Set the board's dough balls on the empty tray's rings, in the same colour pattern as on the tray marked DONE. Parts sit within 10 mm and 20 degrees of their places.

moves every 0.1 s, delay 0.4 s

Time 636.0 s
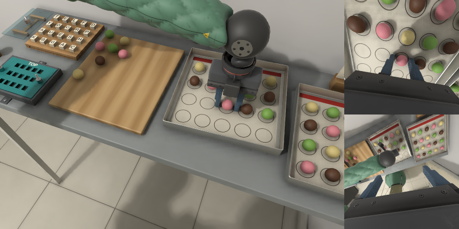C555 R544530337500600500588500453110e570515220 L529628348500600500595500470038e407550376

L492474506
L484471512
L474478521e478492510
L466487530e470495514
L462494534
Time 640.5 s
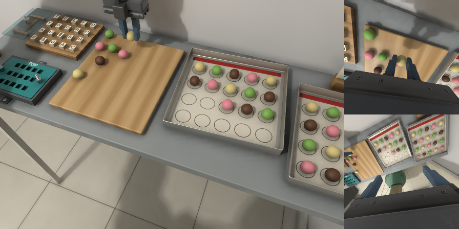C555 R544530337500600500588500453110e570516220 L467616402500600500595500470026e339544392

L534499463
L534498463
L533499464
L533499464
L534499463e544502487
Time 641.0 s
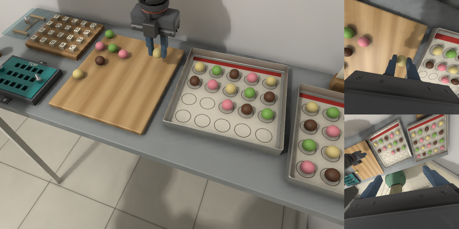C555 R544530337500600500588500453110e570516220 L487615382500600500595500470026e359543391

L533500463
L529504468
L523509475
L516510482
L509508489
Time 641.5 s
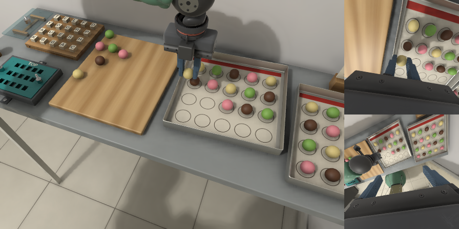C555 R544530337500600500588500453110e570515220 L505616364500600500595500470026e381542386

L504504494
hold
hold
hold
L499511500
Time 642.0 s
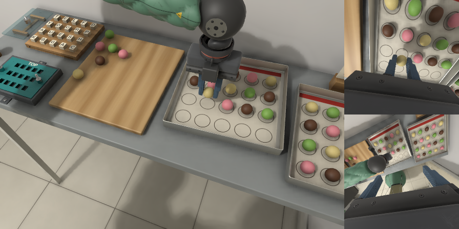C555 R544530337500600500588500453110e570515221 L517621352500600500595500470026e395544381

L499522500
L498518500
L498507500500500500512
hold
L499499499
hold
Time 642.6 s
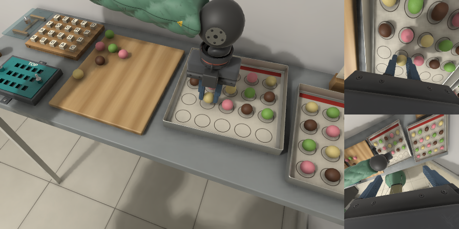C555 R544530337500600500588500453110e570515220 L517626352500600500595500470026e396548381

L499497500
L499490500e505497497
L497481501
L491473506
L484470514
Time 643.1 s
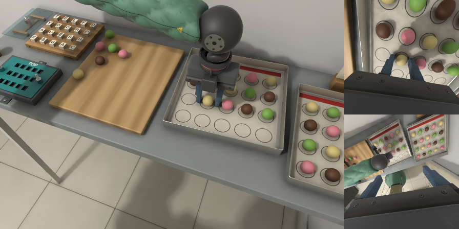C555 R544530337500600500588500453110e570515220 L517628352500600500595500470038e396549382

L473479525
L465488533
L461494537
L462497536e464504512
L461499536e465502510
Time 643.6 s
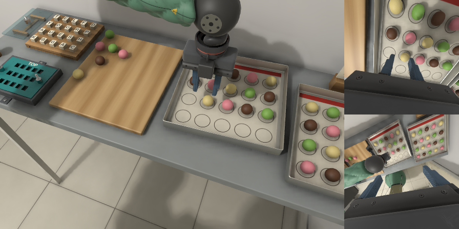C555 R544530337500600500588500453110e570515221 L514618355500600500595500470038e391543382

L462498535
L460499537
L460499538
L460499538
L461499537e467505504
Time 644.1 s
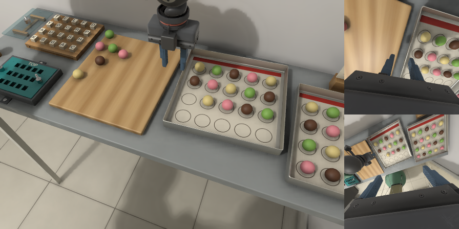C555 R544530337500600500588500453110e570515220 L493615374500600500595499470038e369542389

L461499536
L462498536
L461499536
L461500536e471506500
L466502531
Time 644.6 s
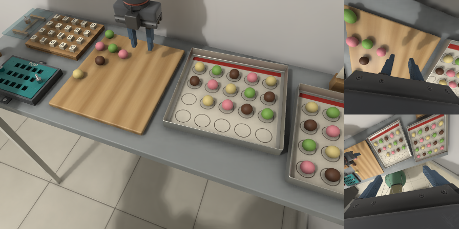C555 R544530337500600500588500453110e570516220 L471616395500600500595500470038e345544392

L472504526
L480506518
L486506513
L493503506
hold
